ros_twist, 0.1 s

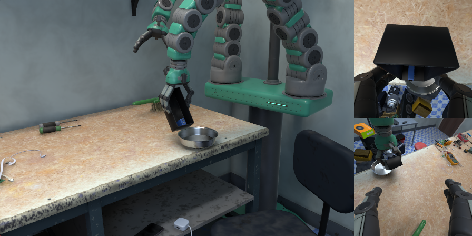R 527 -226 316, 61 39 -69, 70 -67 23, 126, tips 0 -75 146, 12 74 147, -12 74 147. L 617 -1 140, 0 -9 -100, -98 17 -1, 69, tips 0 45 145, 12 -41 147, -12 -41 147. Camera 1460 868 491, -66 -68 -31, -71 70 -3

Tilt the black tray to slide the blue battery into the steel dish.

right_twist: {linear: {x: 0.000, y: 0.000, z: 0.000}, angular: {x: 0.00, y: 0.00, z: 0.00}}
right_gripper: {position: 0.126}
right_thumb: {thumb_x: 0.000, thumb_y: 0.000, thumb_z: 0.000}
right_index: {index_x: 0.000, index_y: 0.000, index_z: 0.000}
right_middle: {middle_x: 0.000, middle_y: 0.000, middle_z: 0.000}
left_twist: {linear: {x: -0.120, y: 0.019, z: 0.001}, angular: {x: -0.15, y: 0.00, z: 0.10}}
left_gripper: {position: 0.055}
left_thumb: {thumb_x: 0.000, thumb_y: 0.000, thumb_z: 0.000}
left_index: {index_x: 0.000, index_y: 0.000, index_z: 0.000}
left_middle: {middle_x: 0.000, middle_y: 0.000, middle_z: 0.000}
